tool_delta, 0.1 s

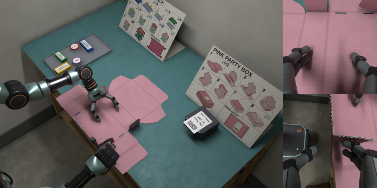R -179 1184 598, -23 85 47, 74 -16 66, 56, tips 0 -38 146, 12 35 147, -12 37 147. L -169 1209 834, 44 80 -41, -74 6 -67, 93, tips 0 56 146, 12 -53 147, -12 -55 146. Base. Camera 1231, 0 79 62, 100 0 0

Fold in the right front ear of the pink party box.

R521507512500500500493t500505500i500497500m500496500 L490504509500499501499t500498500i500498499m500502501 B500500500
